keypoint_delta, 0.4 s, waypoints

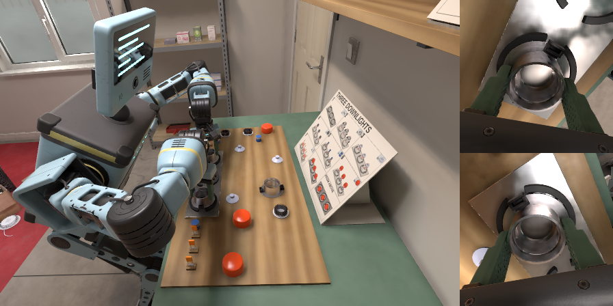R -141 586 606, -1 100 -1, -95 0 32, 57. L -135 588 845, -1 100 1, -96 0 -26, 57. Base. Camera 643, -5 57 82, 100 8 0

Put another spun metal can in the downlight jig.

R500507500491501503510501497 L500507500509500503491500497
